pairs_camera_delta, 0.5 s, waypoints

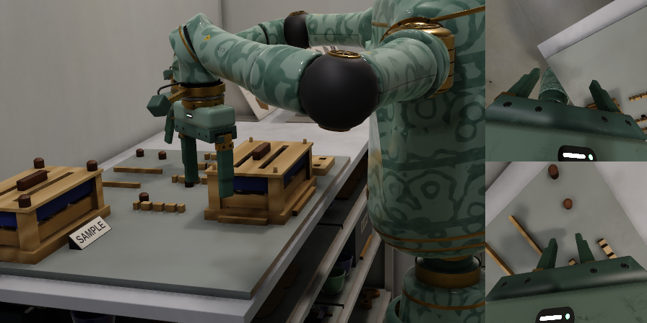R -169 -63 1860, -20 86 47, 69 -21 69, 36. L -53 30 1135, 5 96 26, -53 -20 82, 96. Base. Camera 500, -5 -96 -26

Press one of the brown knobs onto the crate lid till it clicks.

R: position x=-40 y=+7 z=+67 rotation rx=+0.6 ry=+4.4 rz=+1.4 | L: position x=+0 y=+0 z=+0 | base forward=+0 left=+0 turn_left=+0.0
